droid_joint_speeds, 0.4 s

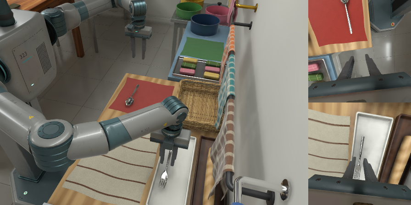R joints 92 26 -97 74 93 -85 -42, 724 -175 864, 0 0 -100, 100 0 0, 28. L joints 89 75 -78 128 97 -99 -36, 440 394 938, 0 -1 -100, -100 1 0, 43. Torso joints 623. Base. Camera 779 -694 1616, -16 73 -67, 97 24 3

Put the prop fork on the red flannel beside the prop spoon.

[-0.02, 0.00, 0.00, -0.01, -0.01, 0.01, -0.01, 0.81, 0.00, 0.00, 0.00, 0.00, 0.00, 0.00, 0.00, 0.66, 0.000, 0.000, 0.000, 0.000]
